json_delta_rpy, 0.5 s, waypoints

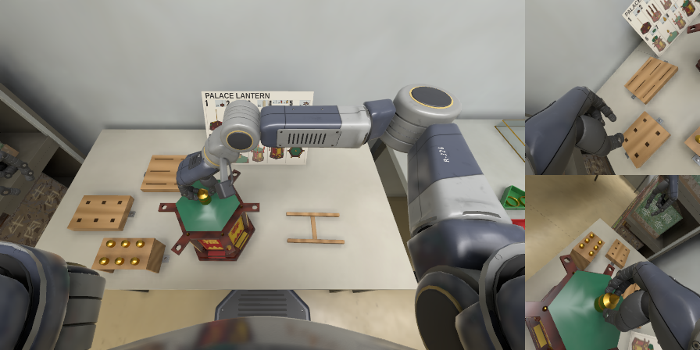R 343 150 288, 0 0 -100, -4 100 0, 20, tips 12 30 124, 24 65 125, 5 63 124, -10 40 58, -21 40 53. L 345 561 334, 0 1 -100, -96 26 0, 11, tips 15 -28 125, 15 -66 126, 6 -43 74, -10 -40 66, -21 -39 60. Base. Head 0 57. Camera 103 2 750, 54 0 -84, 0 -100 0

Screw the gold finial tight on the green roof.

{"right": {"position": {"x": -0.8, "y": 1.0, "z": 1.2}, "rotation": {"roll": 0.2, "pitch": -0.2, "yaw": -39.6}, "grip": 0.05, "thumb": {"thumb_x": 7.8, "thumb_y": 16.7, "thumb_z": -5.0}, "index": {"index_x": -1.5, "index_y": -7.4, "index_z": -2.0}, "middle": {"middle_x": 0.0, "middle_y": -5.4, "middle_z": -1.8}, "ring": {"ring_x": -0.1, "ring_y": 2.5, "ring_z": -1.8}, "little": {"little_x": -0.2, "little_y": 1.3, "little_z": -1.6}}, "left": {"position": {"x": -0.5, "y": 0.4, "z": -0.5}, "rotation": {"roll": -0.3, "pitch": -0.1, "yaw": -0.2}, "grip": 0.11, "thumb": {"thumb_x": 0.0, "thumb_y": 0.5, "thumb_z": 0.0}, "index": {"index_x": -0.1, "index_y": -0.1, "index_z": -0.1}, "middle": {"middle_x": 0.1, "middle_y": -0.1, "middle_z": -0.2}, "ring": {"ring_x": -0.1, "ring_y": 0.0, "ring_z": -0.2}, "little": {"little_x": -0.1, "little_y": -0.1, "little_z": -0.4}}, "base": {"forward": 0.1, "left": -0.1, "turn_left": 0.0}, "head": {"pan": 0.1, "tilt": -0.1}}
